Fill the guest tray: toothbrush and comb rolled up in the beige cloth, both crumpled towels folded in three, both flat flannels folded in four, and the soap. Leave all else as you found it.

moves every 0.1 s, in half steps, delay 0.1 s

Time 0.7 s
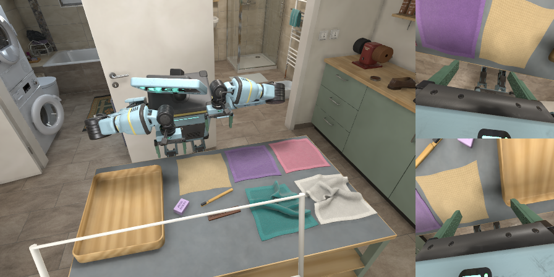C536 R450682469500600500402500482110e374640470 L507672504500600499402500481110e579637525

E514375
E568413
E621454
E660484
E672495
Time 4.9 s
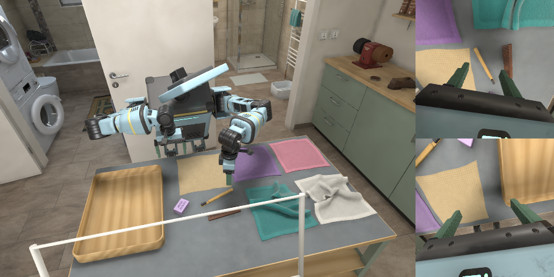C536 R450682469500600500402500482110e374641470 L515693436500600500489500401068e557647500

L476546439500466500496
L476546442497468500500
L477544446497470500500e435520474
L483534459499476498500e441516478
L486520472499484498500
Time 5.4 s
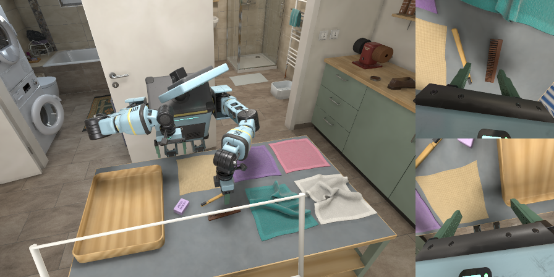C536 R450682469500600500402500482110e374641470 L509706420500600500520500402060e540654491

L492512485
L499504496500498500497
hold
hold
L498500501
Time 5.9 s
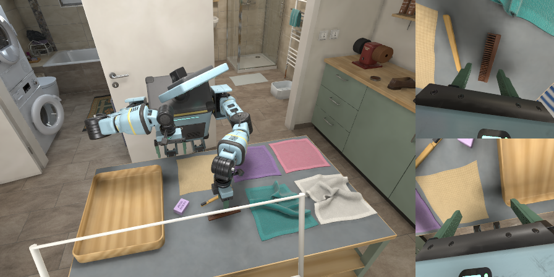C536 R450682469500600500402500482110e374640470 L507709416500600500527500404057e533657489

hold
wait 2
L503506495
L505514490
L505526488500498500500
L505534488
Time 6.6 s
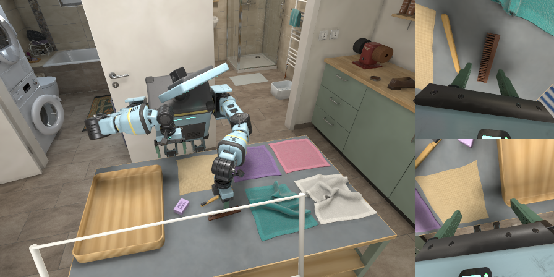C536 R450682469500600500402500482110e374640470 L508710416500600500527500404057e532658488

L503536492500498500500
L502536499
L498530501
L500522500
hold
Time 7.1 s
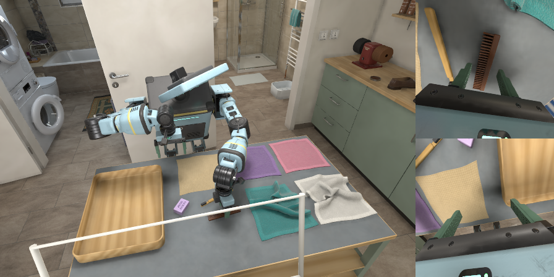C536 R450682469500600500402500482110e374640470 L508719414500600500528500404057e531663487

L500502500
hold
hold
hold
L500504500
L500508500
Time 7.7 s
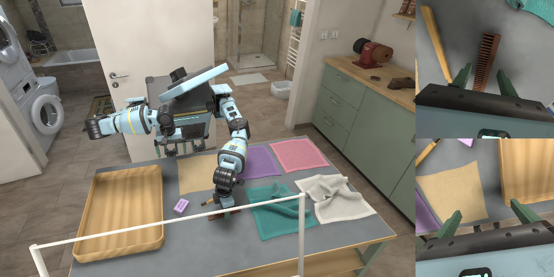C536 R450682469500600500402500482110e374640470 L508720414500600500528500404057e531664487

L500508500
L500508500
L500508500
L500510500
L500510500
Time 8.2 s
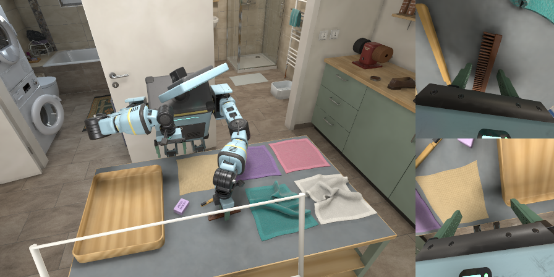C536 R450682469500600500402500482110e374640470 L508723414500600500528500404057e531665487

L500510500
L500508500
L500500500
hold
hold
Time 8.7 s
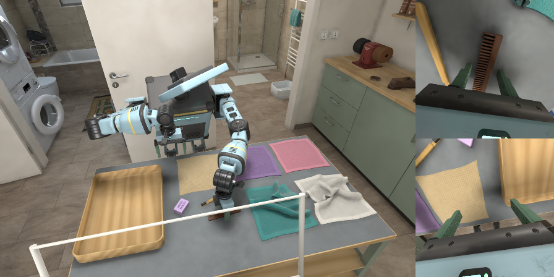C536 R450682469500600500402500482110e374640470 L508724414500600500528500404057e531666487

hold
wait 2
L500500500500500500497
hold
L500500500498500501497
hold
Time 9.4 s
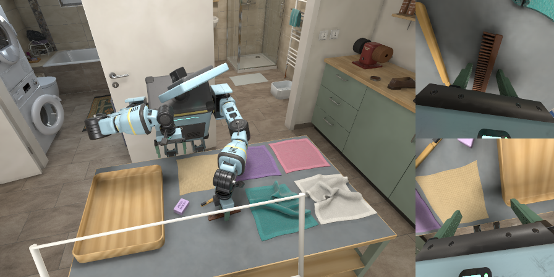C536 R450682469500600500402500482110e374640470 L508724414500600500528500404051e531666487

L500500500500500500497
L500500500
L500500500500500500497
hold
L500500500500500500497
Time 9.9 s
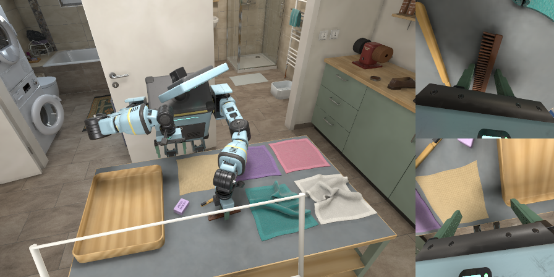C536 R450682469500600500402500482110e374640470 L508724414500600500528500404045e532666487

hold
L500500500500500500497
hold
L500500500500500500497
hold
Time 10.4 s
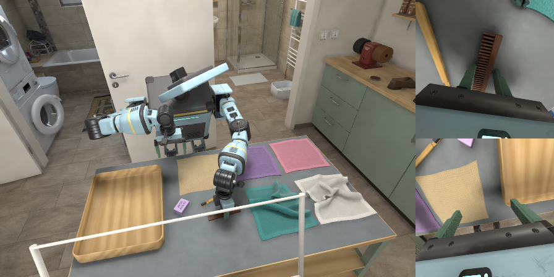C536 R450682469500600500402500482110e374640470 L509724414500600500529500404036e532666487

L500500500500500500497
hold
L500500500500500500497
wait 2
L500492500
L500482500500500500497
L500470500
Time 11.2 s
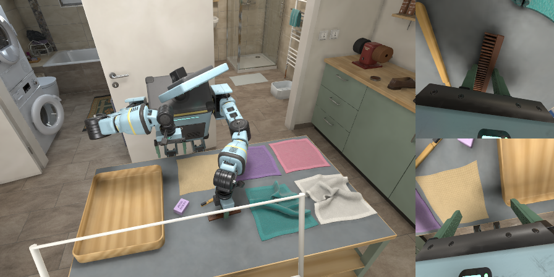C536 R450682469500600500402500482110e374640470 L508723414500600500528500404033e532665487

L500464503
L497466508
L492472518500502500500
L482476543500504500500
Re500500500 L473476566500504500500e565468523
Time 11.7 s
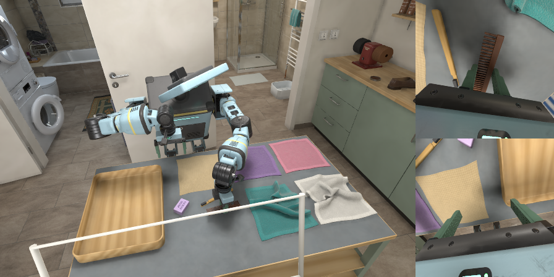C536 R450682469500600500402500482110e374640470 L507715416500600500528500404033e534661488

L466480583501504502500e565466528
L461484592501504502500
L461492590
L462498587503504500500
L462504587
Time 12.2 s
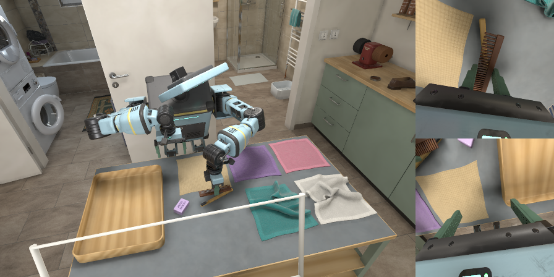C536 R450682469500600500402500482110e374640470 L499710435500600499524499403033e550654495

L460508591500502500500e519488513
L460512588500502500500e515488511
L463516583501504502500e507496505
L470518563501504502500e503494503
L479524545e491466505
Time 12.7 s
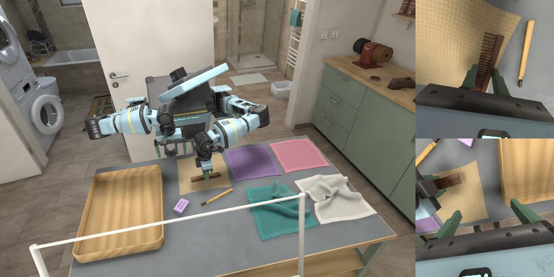C536 R450682469500600500402500482110e374640470 L488713461500600499521499402033e556651498

L488526526e481458503
L495526510e486470502
L500526503e489486499
L500520500e492490499
L500512500
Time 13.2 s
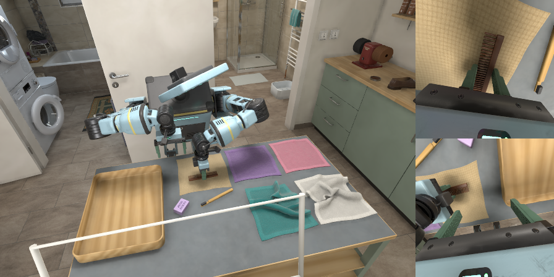C536 R450682469500600500402500482110e374640470 L485720467500600499520499402033e552644499

hold
hold
hold
hold
L500504500
L500506500
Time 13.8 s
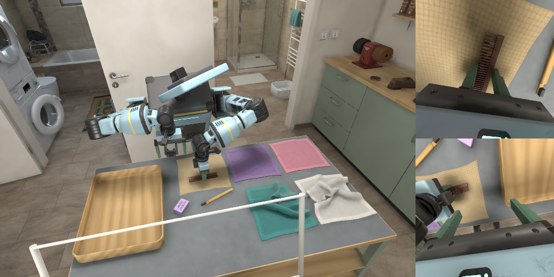C536 R450682469500600500402500482110e374640470 L485721467500600499520500402033e552644498

L500508500500502500500
L498508501
L498506501
L500506500
L500506500
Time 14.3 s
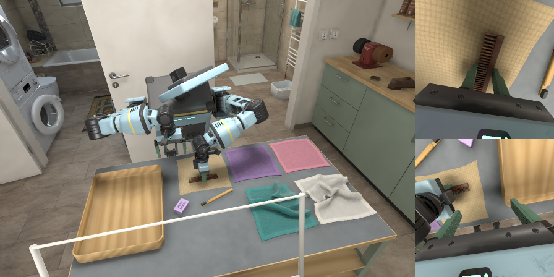C536 R450682469500600500402500482110e374640470 L485723467500600499520499402033e552645498

L500506500
L500500500
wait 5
L500500500500500500490
L500500500502500499513
hold
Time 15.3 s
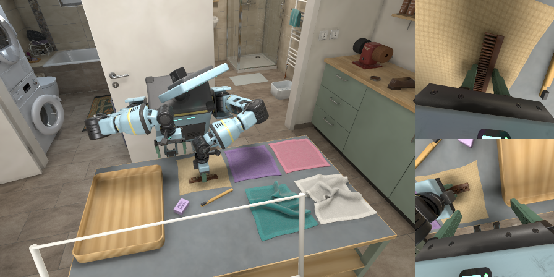C536 R450682469500600500402500482110e374640470 L485724467500600499520499402033e552645498

L499498498
hold
hold
hold
L500492500
L500482500
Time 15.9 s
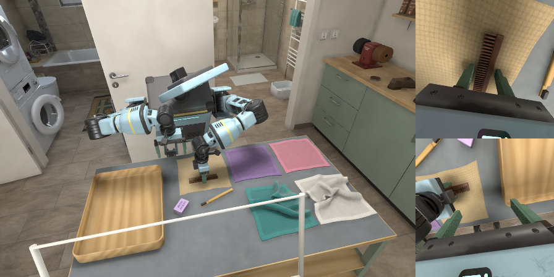C536 R450682469500600500402500482110e374640470 L485723467500600500520500402046e551645498

L502472499
L503468495
L508468482500494500500
L515470468500486500500
L528474447500482500500
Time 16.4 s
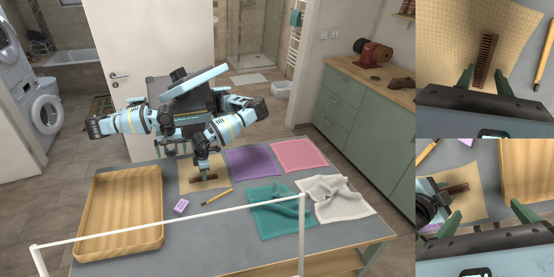C536 R450682469500600500402500482110e374640470 L486716466500600500521500402046e552642499

L537476427500482500500e500500500
L541484422500482500500e493504495
L537492427500482500500e491508492
L532502440500482500500
L526508448499486498497
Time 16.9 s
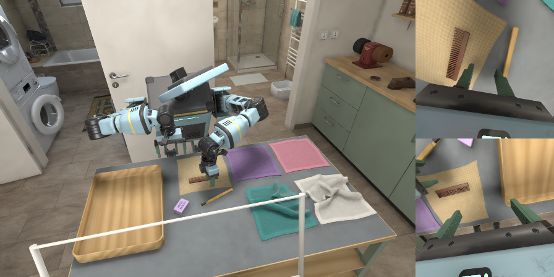C536 R450682469500600500402500482110e374640470 L494711450500600501536501407046e551643498

L523516456499488498500
L517520461500488500500
L512518471500490500500
L508514482
L505508490497498500500
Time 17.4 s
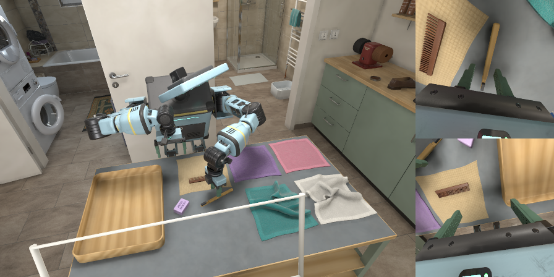C536 R450682469500600500402500482110e374640470 L500715437500600501548501413043e548648495

hold
hold
hold
L500504500
L500510500500498500497
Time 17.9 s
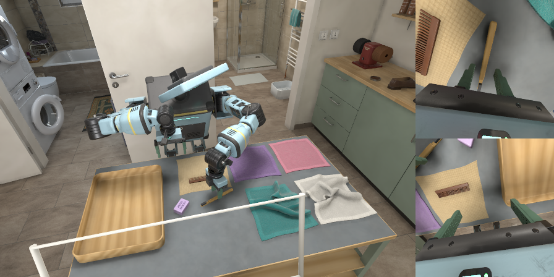C536 R450682469500600500402500482110e374640470 L501716435500600500549500413043e548649495

L502518499
L502522499500500500497
L502524499500500500500
L502524499500498500497
L502520499
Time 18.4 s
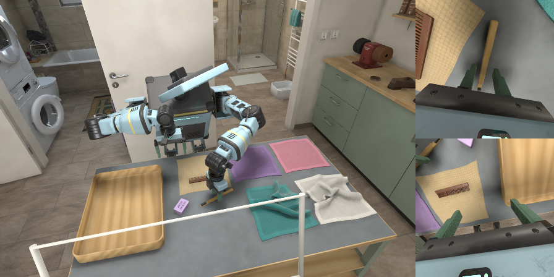C536 R450682469500600500402500482110e374640470 L501721435500600500550500413034e548651494

L502514499e495500497
hold
L500500500500500500500
hold
hold
L500502500500500500497
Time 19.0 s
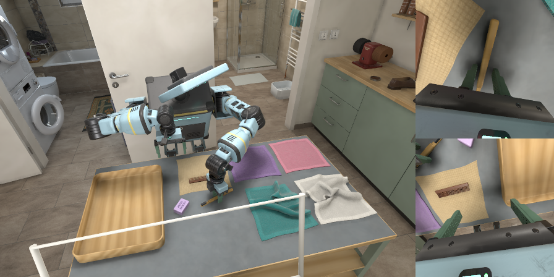C536 R450682469500600500402500482110e374640470 L502723435500600500551500414034e548652494

hold
L500500500500500500497
hold
L500500500500500500497
hold
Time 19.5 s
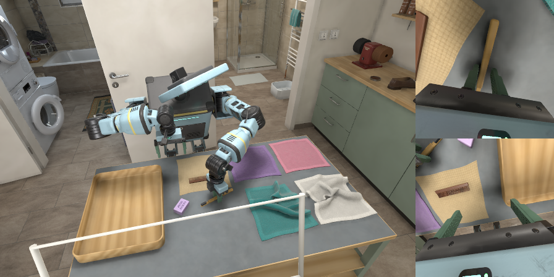C536 R450682469500600500402500482110e374640470 L502724435500600500551500414028e548652494

L500500500500500500497
hold
L500500500500500500497
hold
L500500500500500500497
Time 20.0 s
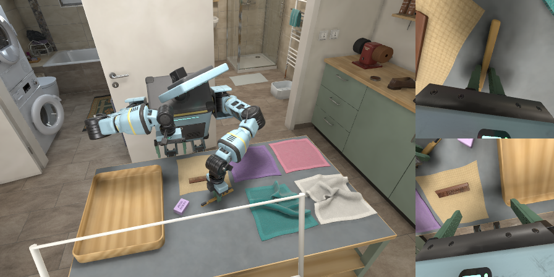C536 R450682469500600500402500482110e374640470 L502724435500600500551500414019e548652494

hold
L500500500500500500497
hold
L500500500500500500497
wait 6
L500488500
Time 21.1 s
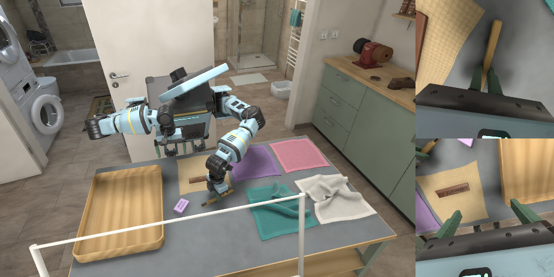C536 R450682469500600500402500482110e374640470 L502724435500600500551500414013e548652494

L500476500
L498466501
L497462505
L489462518500508500500
L479470534500516500500
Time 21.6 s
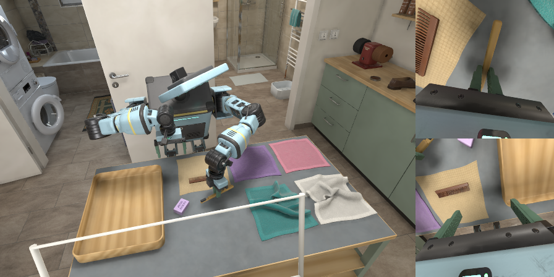C536 R450682469500600500402500482110e374640470 L501716436500600500550500413013e548649495

L469478559500520500500
L459484581500522500500e514470517
L454492591501524502500e512470516
L456502589501522502500
L461512582500522500500
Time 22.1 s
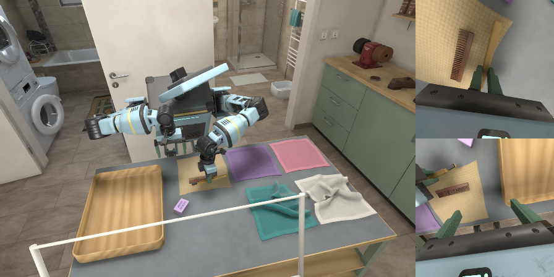C536 R450682469500600500402500482110e374640470 L491712455500600500532500405013e552642499

L465520573503520500500
L479524545503514500500
L490528519
L497524505500502500500
L498518501
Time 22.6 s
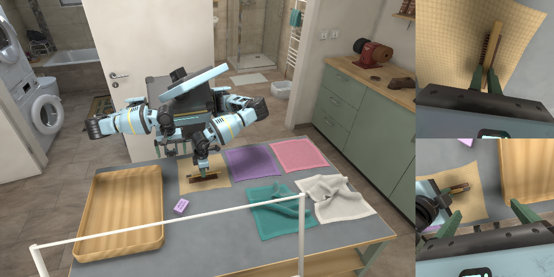C536 R450682469500600500402500482110e374640470 L485718468500600500520500402013e552642499

L500510500
hold
hold
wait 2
L500504500
L500506500
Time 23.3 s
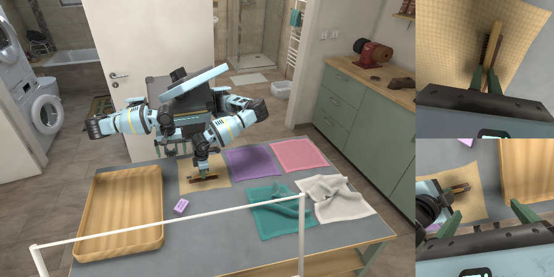C536 R450682469500600500402500482110e374640470 L485719468500600500519500402013e552644498

L500506500
L500506500
L500506500
L500506500
L500506500
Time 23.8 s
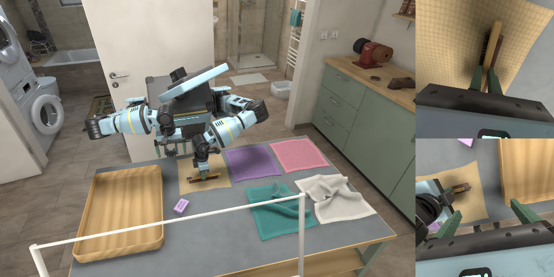C536 R450682469500600500402500482110e374640470 L485721468500600500519500402013e552645498

L500506500
L498506501
L500500500
hold
hold
hold
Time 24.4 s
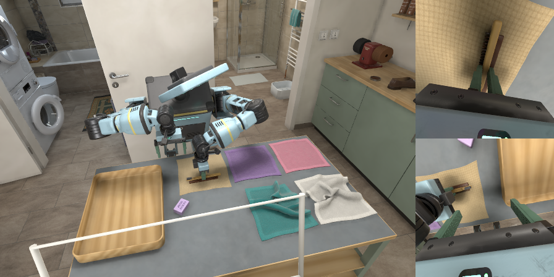C536 R450682469500600500402500482110e374640470 L485722468500600500519500402013e552645498

hold
hold
hold
L500498500500500500515
hold
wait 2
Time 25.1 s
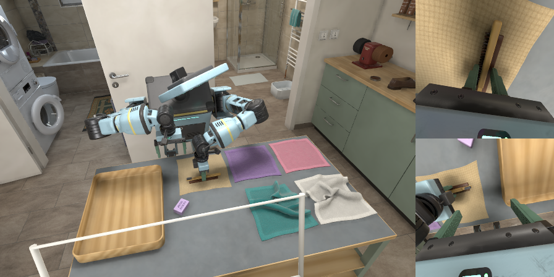C536 R450682469500600500402500482110e374640470 L485722468500600500519500402028e552645498

R499500498 L500492500
R497500497500500500493 L500480500
R495502494 L499470498
R492502491500500500493 L500464497500502500503
R491504487 L502466496501508502500
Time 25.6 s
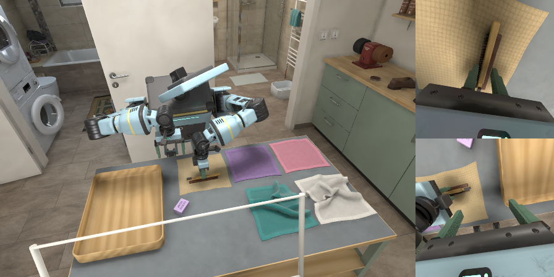C536 R449682468500600500402500482098e373641470 L485717468500600500519500402028e552643499

R494504484501500502496 L502470493501516502500
R494506481504500502500 L505478490503524503500
R493506477506500500496 L509480486504530505500
R493508474506500500500 L515482481505532503500
R492510473504500502495 L517484480505534503504
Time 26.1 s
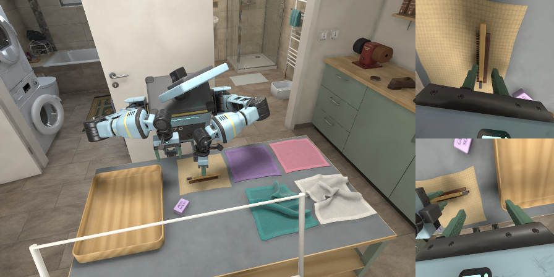C536 R447683463500600503402500482090e372643470 L486710465498600503499503400031e554643500

R494512468504500502500 L519486476505534503500e504502502
R495512467504500502496 L523486472503532503500e503504500
R495514467506500500500 L526486469503532503500e506508500
R497514466506500500496 L526490469505532503503
R498514464504500502500 L525492468505532503500
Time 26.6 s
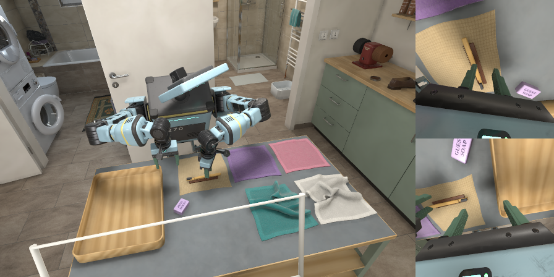C536 R445687454499600508402500482076e373646469 L492706458497600508468506405038e555645500

R499514466504500502495 L523492469503534503500
R501514465504500502500 L522494470503534503500
R501516465504500502496 L520496472505534503500
R504516468506500500500 L517498471505532503500
R505516469508500501496 L514500474505532506503
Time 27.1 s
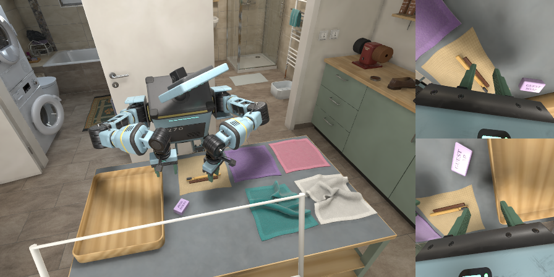C536 R445691445497599513402500482068e376650467 L498704450497599514440509420038e554648498

R506516471510500502500 L513500475506532510500
R508516472510500502495 L511500477508530509500
R506518471510500502500 L510500478508530509500
R506518471510500502496e536504495 L510500478509530511500e475506487
R509520471510500502500e540496497 L510500478509530511500e473510487
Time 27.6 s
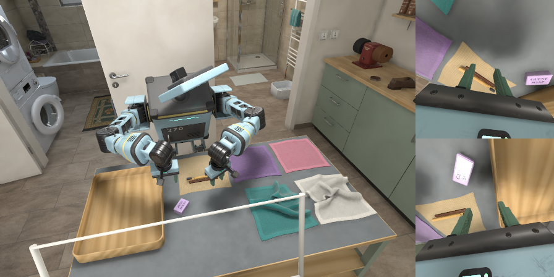C536 R447695437496597523402500482054e384653465 L502704443493597522419508442041e550653495

R511520470510500502496e544496499 L510498478508530509503e467514484
R511520470510500502500 L510502478508532509500e463516482
R509520468510500502496 L510502478508532509500e459514483
R511520470508500503500 L508500479508528509500e457510484
R512520474508500503500 L507500481508526509500
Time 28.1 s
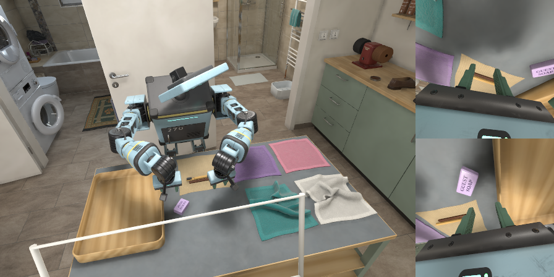C536 R450701428494594533402500482047e397654464 L505704437492594532405503468042e540656491

R510514481507500502500 L505500485505520506500
R505512488 L505502490503514503500
R503506492 L503500495501508502500
R502500499500500500500
hold
